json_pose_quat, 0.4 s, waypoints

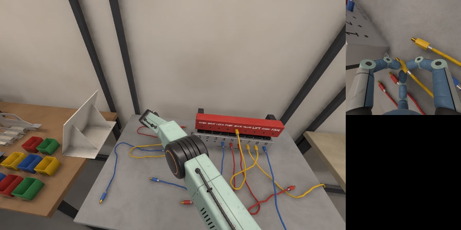R 572 261 893, 10 -62 -78, -12 77 -63, 15, tips 0 -15 132, 13 7 132, -14 7 132. Base. Camera 54 222 1565, 75 11 -66, 14 -99 0
{"arm": {"position": [0.572, 0.261, 0.893], "rotation": [0.026, -0.071, 0.941, -0.331], "gripper": 0.015, "thumb": [0.000, -0.015, 0.132], "index": [0.013, 0.007, 0.132], "middle": [-0.014, 0.007, 0.132]}, "base": [0.000, 0.000, 0.000]}

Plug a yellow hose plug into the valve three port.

{"arm": {"position": [0.569, 0.261, 0.894], "rotation": [0.025, -0.066, 0.939, -0.335], "gripper": 0.000, "thumb": [0.000, -0.011, 0.129], "index": [0.007, 0.004, 0.128], "middle": [-0.008, 0.004, 0.128]}}
